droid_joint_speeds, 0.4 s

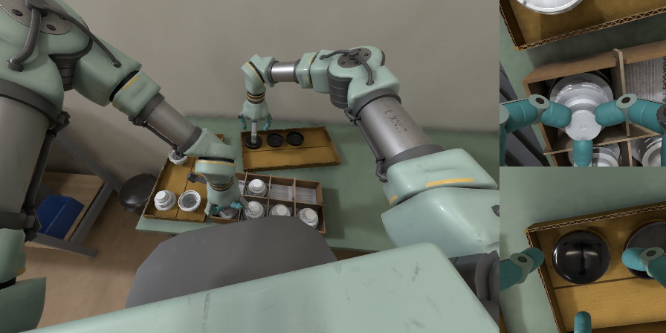R joints 93 15 -116 58 -98 83 -29, 628 -136 71, 0 0 -100, -71 -71 0, 81, tips 0 -48 146, 42 25 146, -42 24 146. L joints 110 -1 -133 123 -112 52 106, 344 10 58, 4 0 -100, 100 0 4, 23, tips 0 20 131, 16 -10 130, -17 -10 130. Torso joints 388. Base. Camera 99 -14 592, 57 -11 -82, -19 -98 0

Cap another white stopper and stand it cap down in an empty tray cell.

[0.00, 0.00, 0.00, -0.01, 0.00, 0.01, -0.01, 0.43, 0.000, 0.000, 0.000, 0.000, 0.000, 0.000, 0.000, 0.000, 0.000, -0.01, 0.01, 0.01, -0.01, 0.00, 0.02, -0.02, 0.95, 0.000, 0.000, 0.000, 0.000, 0.000, 0.000, 0.000, 0.000, 0.000, -0.003, 0.000, 0.000, 0.000]
